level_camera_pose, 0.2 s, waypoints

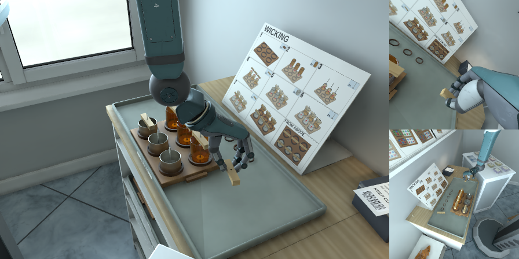R 76 500 563, 6 99 -12, 98 -4 18, 11, tips 15 33 124, 22 59 125, 4 60 125. Camera 627, 0 58 81, 100 0 0
R519625391506599488598496518011t500500500i500500500m500500500

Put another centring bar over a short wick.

R509624399506599488597497525000t501513496i499491497m500496498
